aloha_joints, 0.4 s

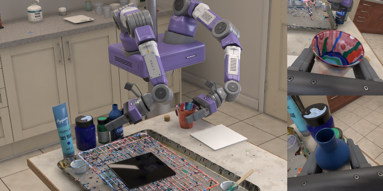R joints 19 68 -10 68 -73 80 -35, 421 -522 74, -47 -76 -45, -85 53 0, 50. L joints -1 98 23 49 41 53 52, 499 -236 49, -17 -95 -26, -98 17 0, 74. Torso joints 383. Camera 1818 -1295 819, -77 51 -37, 57 82 -4
[-0.025, 1.714, 0.394, 0.849, 0.709, 0.932, 0.909, 0.79, 0.335, 1.193, -0.177, 1.179, -1.267, 1.405, -0.617, 0.53, 0.383]

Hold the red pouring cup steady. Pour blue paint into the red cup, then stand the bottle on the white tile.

[-0.025, 1.713, 0.394, 0.851, 0.708, 0.932, 0.908, 0.78, 0.323, 1.168, -0.177, 1.199, -1.263, 1.413, -0.621, 0.49, 0.383]
